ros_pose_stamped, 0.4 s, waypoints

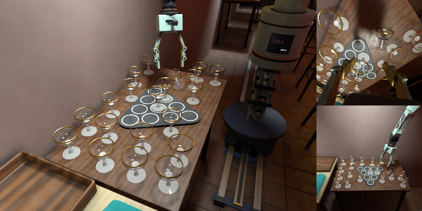R 612 -529 173, 24 15 -96, -56 83 -1, 114. Base. Camera 1615 -165 647, -75 -33 -57, -40 92 0
pose: {position: {x: 0.6122, y: -0.5294, z: 0.1733}, orientation: {x: -0.291, y: 0.946, z: 0.037, w: 0.138}}
gripper: {position: 0.1145}
base: {forward: 0.0000, left: 0.0000, turn_left: 0.000}

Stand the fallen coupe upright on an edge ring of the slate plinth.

pose: {position: {x: 0.5026, y: -0.5449, z: 0.1403}, orientation: {x: -0.301, y: 0.894, z: 0.108, w: 0.312}}
base: {forward: -0.0001, left: 0.0000, turn_left: 0.000}
